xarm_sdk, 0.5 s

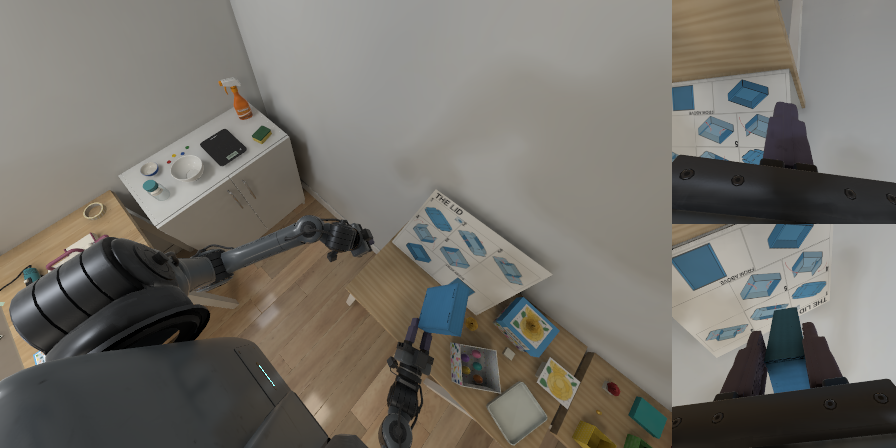R 387 -156 163, 94 33 -8, -31 93 21, 37. L 463 140 202, 52 -21 -83, 40 91 2, 0. Base. Camera 202 42 936, 29 28 -92, 71 -71 0
right.set_servo_cartesian([386.9, -155.6, 162.9, 111.9, 77.2, 130.9])
right.set_gripper_position(337)
left.set_servo_cartesian([463.0, 140.0, 201.8, 178.5, 33.8, 155.3])
left.set_gripper_position(0)
base.move(0.0, 0.0, 0.0)

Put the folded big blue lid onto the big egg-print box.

right.set_servo_cartesian([371.6, -174.4, 185.5, 97.3, 29.2, 123.3])
right.set_gripper_position(248)
